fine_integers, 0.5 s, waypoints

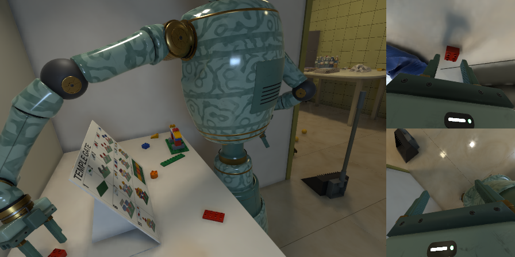R 26 -335 732, -34 -30 -89, -62 78 -3, 110. L 31 695 800, -30 -22 -93, 60 -80 0, 50. Base. Camera -492 624 1240, 72 -59 -37, -66 -75 -8
2617,-33455,73230,8822,-25501,2527,11000,3087,69452,80048,28168,9474,-5449,5045,0,0,0

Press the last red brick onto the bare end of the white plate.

2637,-33467,73227,8766,-25487,2520,11000,3087,69452,78048,28189,9461,-5446,5045,5,4,-3
